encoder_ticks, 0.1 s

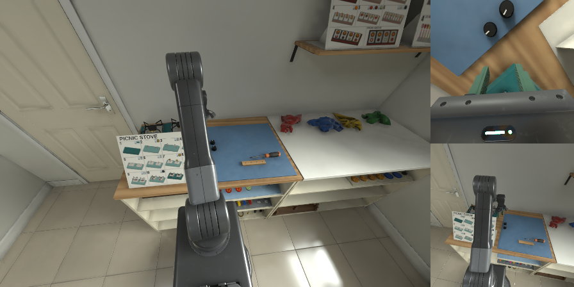R joints -6 52 70 0 57 -49, 650 -4 139, 0 1 -100, -81 58 0, 46. Torso joints 536. Base. Head -6 46. Camera -88 -9 759, 69 -7 -72, -11 -99 0
1982,2641,2850,2052,2701,1494,46,536,0,0,2048,1978,2571

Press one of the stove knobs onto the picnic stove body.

2031,2650,2875,2046,2669,1445,46,536,0,0,2048,1977,2571
